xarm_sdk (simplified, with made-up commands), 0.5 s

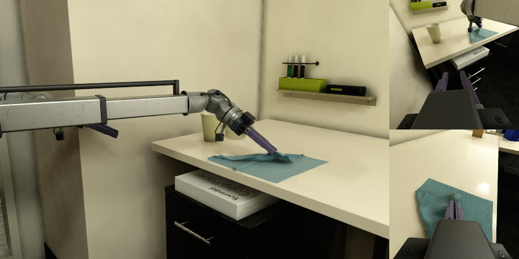R 950 -555 789, 29 -77 -57, -93 -36 0, 2. L 641 -145 816, 78 -42 -46, -47 -88 0, 30. Camera 149 -1140 1068, 63 74 -22, 76 -65 0
right.set_servo_cartesian([949.6, -555.0, 788.8, -179.8, -55.2, -69.2])
right.set_gripper_position(26)
left.set_servo_cartesian([641.4, -144.5, 815.6, -179.8, -62.6, -28.2])
left.set_gripper_position(319)

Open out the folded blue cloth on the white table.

right.set_servo_cartesian([960.4, -538.4, 822.4, -179.7, -64.6, -59.0])
right.set_gripper_position(52)
left.set_servo_cartesian([641.3, -144.7, 815.7, -179.8, -62.6, -28.2])
